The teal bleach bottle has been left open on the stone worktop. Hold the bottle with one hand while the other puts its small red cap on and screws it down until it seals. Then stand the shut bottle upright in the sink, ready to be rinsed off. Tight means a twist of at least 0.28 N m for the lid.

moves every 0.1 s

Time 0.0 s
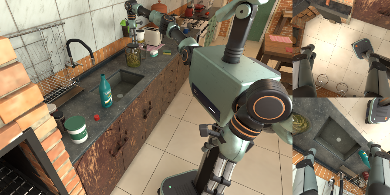C537 R477613594500600500529500404126t500425646i512574647m488574647e535573544 L541603318471596495521511597126t500575645i512426647m488426647e627565287

R502499499 L502500499
R501501499 L502502499e500502500
R501507499e500508500 L501507499e501507501
R502514500e500516500 L501515500e500515500
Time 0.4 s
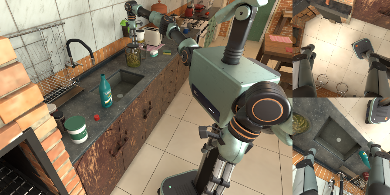C537 R477615594500600500529500404126t500425646i512574647m488574647e535574544 L541605318471596495521511597126t500575645i512426647m488426647e627567287

R502522500e501525502 L501523500e492536491
R502525500e502528502 L502526500e487548487
R501522499e501524501 L502523499e493537493
R501520498e500522500 L502522498e498526498
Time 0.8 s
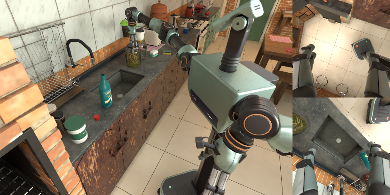C537 R476625594500600500529500404126t500425646i512574647m488574647e536584545 L540615318471596496521511597126t500575645i512426647m488426647e624582283

R502520499e500522500 L502522499e499524499
R502520500e500522500 L502520500e501520501
R502519500e500520500 L502519499e503517502
R501520500e500521500 L502520499e502519502
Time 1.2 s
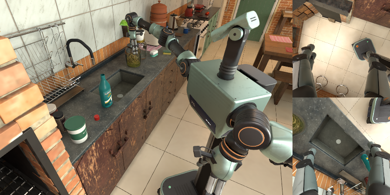C537 R477633594500600500529500404126t500425646i512574647m488574647e536593545 L541623318471596495521511597126t500575645i512426647m488426647e624590283

R501518499e500519499 L502519500e505512505
R501512499e499513498 L502513499e514493514
hold
hold
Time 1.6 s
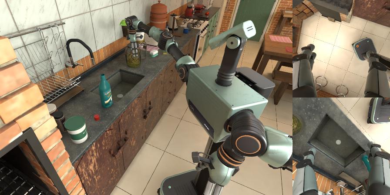C537 R477639595500600500529500404126t500425646i512574647m488574647e535598544 L541628318471596495521511597126t500575645i512426647m488426647e628590287

hold
hold
hold
Rt500506500i500494500m500494500 L492509502508496499500t500494500i500506500m500506500
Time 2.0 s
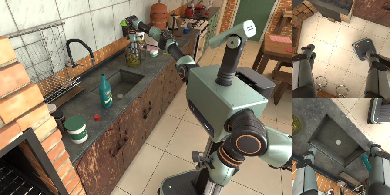C537 R477639594500600500529500404126t500425646i512574647m488574647e535598544 L541628318471596495521511597126t500575645i512426647m488426647e627591287

Rt500512500i500488500m500488500 L484518505516493498500t500492501i500505501m500505501
Ri500489500m500489500 L479525505521490497500t500493503i500505502m500505502e467552475
Rt500510499i500490499m500490499 L477527504523488497500t500499500i500502500m500502500e467556478
R501498498t500507500i500489500m500489500 L477528504523488496500t500499499i500503499m500503499e478538488
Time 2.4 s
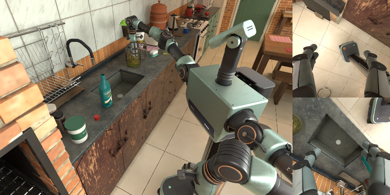C537 R476639594500600500529500404104t500439646i512559647m488559647e535598544 L531639321475594521506480598119t500568647i512432648m488432648e616607279

Rt500506500i500489500m500489500 L482525506520489496500t500500498i500502499m500502499e483533494
Rt500505500i500488500m500488500 L484521510518490497500t500498499i500502499m500502499e475555495
Rt500506500i500489500m500489500 L483521512518490496500t500497500i500503500m500503500
R501499499t500507500i500489500m500489500 L477528512522487494500t500492502i500507501m500507501
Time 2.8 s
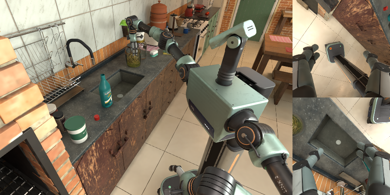C537 R477639595500600500529500404086t500445646i512547647m488547647e535598544 L525647325476588540492457590114t500566646i512435647m488435647e607628278

R500499498t500508500i500495500m500495500 L471534513526484493500t500498500i500502500m500502500
Rt500509500i500496500m500496500 L468538515529482491500t500495501i500504501m500504501
Rt500509500 L468537516528483491500t500487501i500510501m500510501
Rt500499500i500497500m500497500 L467538518528483489500t500500499i500501500m500501500
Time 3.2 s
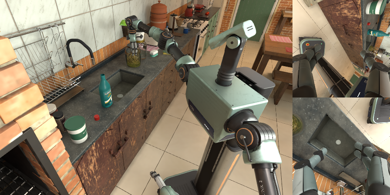C537 R476639594500600500529500404068t500456646i512541647m488541647e535598544 L510663333474568568463428558096t500556647i512443648m488443648e597656287

Rt500506500i500491499m500491499 L466538519528483489500t500505499i500496499m500496499
Rt500503500i500499500m500499500 L465538520527482488500t500509498
Rt500509499i500495499m500495499 L465538521526483487500t500505499
Rt500501499i500504500m500504500 L465538522526483486500
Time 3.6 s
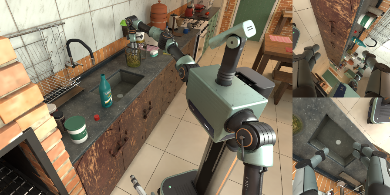C537 R477639595500600500529500404061t500459646i512537646m488537646e535598544 L497677341467547582442422522109t500564646i512438647m488438647e589678305

L466536521525484486500
Rt500498500 L466536521523485485500
L466536522522485485500
L465535524522486485500
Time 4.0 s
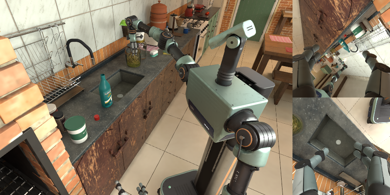C537 R476639595500600500529500404064t500459645i512540646m488540646e535598544 L481693352456524586424438478110t500564646i512437647m488437647e582688324

L466535525522486484500
L465534526521486484500
L466534525519486484500
L468532525518487484500
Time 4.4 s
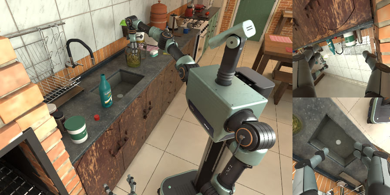C537 R476639595500600500529500404064t500459645i512540646m488540646e535598544 L466707363444511582420467449110t500564646i512437647m488437647e575691339

L470529524517488484500
L475525521514489486500
L479520517511491489500
L485515514509493491500
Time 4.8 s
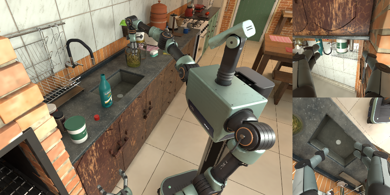C537 R476639595500600500529500404064t500459645i512540646m488540646e535598544 L455717371435507575424494435110t500564646i512437647m488437647e568691348

L489510509506494493500
L495505504
L499501501501499499500
hold
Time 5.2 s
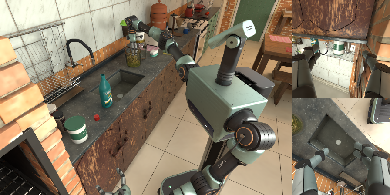C537 R476639595500600500529500404064t500459645i512540646m488540646e535598544 L453719373432507573427500432110t500564646i512437647m488437647e566690350

hold
hold
hold
L502499499
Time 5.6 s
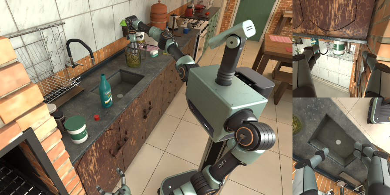C537 R476639595500600500529500404064t500459645i512540646m488540646e535598544 L453719373432507573427500432110t500564646i512437647m488437647e566690350

L503498499
hold
hold
L501499499
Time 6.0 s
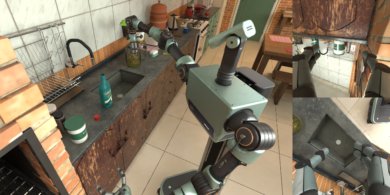C537 R476639595500600500529500404064t500459645i512540646m488540646e535598544 L453719373432507573427500432110t500564646i512437647m488437647e566690350

hold
hold
R501499498500500501500
R498500497500499502500
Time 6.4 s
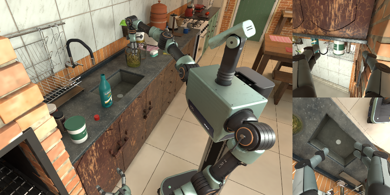C537 R476639594500600500529500404064t500459645i512540646m488540646e536598544 L453719373432507573427500432110t500564646i512437647m488437647e566690350

R493501496500499503500
R489502494500499504500
R484503491500498506500
R479504488499497509500
